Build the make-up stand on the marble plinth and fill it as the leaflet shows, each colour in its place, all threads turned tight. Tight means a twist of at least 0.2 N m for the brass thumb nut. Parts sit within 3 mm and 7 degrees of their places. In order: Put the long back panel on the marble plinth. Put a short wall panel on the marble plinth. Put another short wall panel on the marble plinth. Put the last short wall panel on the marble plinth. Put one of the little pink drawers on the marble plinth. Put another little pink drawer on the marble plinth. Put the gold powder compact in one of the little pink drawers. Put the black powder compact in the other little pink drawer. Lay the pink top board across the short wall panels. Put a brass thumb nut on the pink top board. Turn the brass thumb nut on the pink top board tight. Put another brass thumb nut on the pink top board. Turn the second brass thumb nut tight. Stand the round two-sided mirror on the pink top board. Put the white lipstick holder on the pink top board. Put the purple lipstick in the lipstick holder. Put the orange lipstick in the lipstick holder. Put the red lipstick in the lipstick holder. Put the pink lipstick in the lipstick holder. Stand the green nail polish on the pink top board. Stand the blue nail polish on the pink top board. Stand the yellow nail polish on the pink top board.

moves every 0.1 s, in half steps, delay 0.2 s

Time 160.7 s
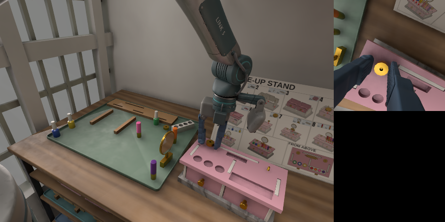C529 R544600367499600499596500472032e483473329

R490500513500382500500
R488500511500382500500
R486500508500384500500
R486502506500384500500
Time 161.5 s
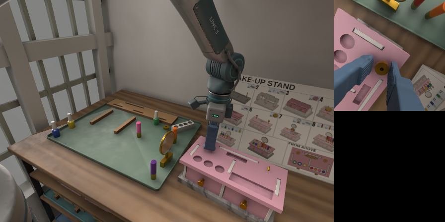C529 R541600371500600499521501598032e481473332

R485500493500384500500
R485500489499384502500
R489502487499382502500
R492500486500382500500
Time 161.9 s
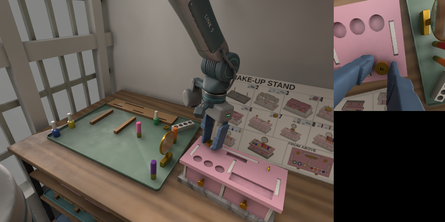C529 R538600371501600499451501587032e480471332

R494500485500384500500
R497500484500384500500
R500502486498384500500
R505502486498384500488
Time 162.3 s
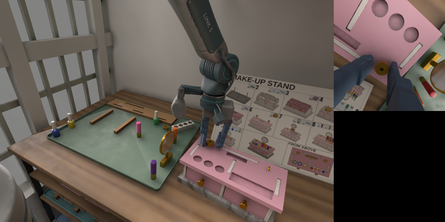C529 R536600368501600500401501513032e479469330

R507502492500412500500
R503502495500456500500
hold
hold
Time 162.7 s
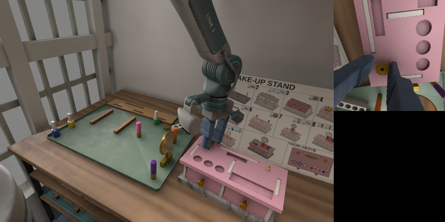C529 R537600366500600500419500441026e480469329

R496500502501530498500
R495500506501578498493
R495500511501614498504
R497500512501624498500
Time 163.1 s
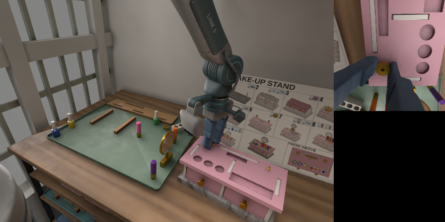C529 R538600366500600500419500442024e480469329

R499500512502624499500
R502500512502624500500
R504500511502624500500
R507500510502624499500
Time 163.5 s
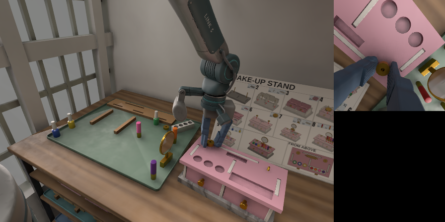C529 R537600369500600499402500521024e480470331

R510500507502626499500
R512500505501626498500
R511500501501610498500
R508500500501588498500
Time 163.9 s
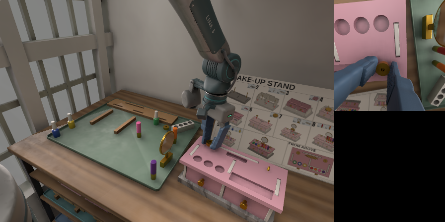C529 R538600370500600499444501583024e480472332

R508500499500574498500
R508500498500570498500
R507500497500568498500
R507500496499568498500
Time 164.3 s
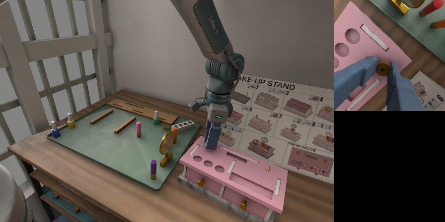C529 R540600371499600499519501598024e481473332

R506500495499568498500
R506500494499568498500
R505500493500568500500
R504500493500568500500
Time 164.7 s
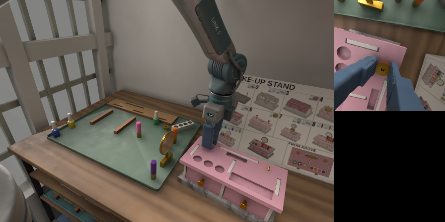C529 R542600370499600499562501578024e482474331

R502500494500558500500
R501500494498542499500
R500500496500528500500
R500500496500524500500
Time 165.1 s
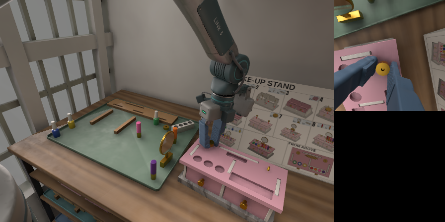C529 R543600369499600500588501547024e483474331

R500500496500524500500
R498500499500500500500
hold
hold
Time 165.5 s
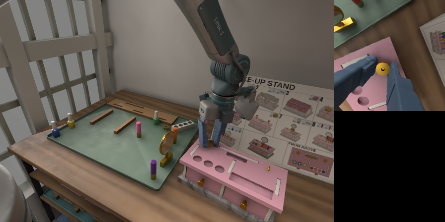C529 R543600369499600500596501526024e483473330

hold
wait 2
R498500499500504500500
R499500497500510500500
R499500497500510500500
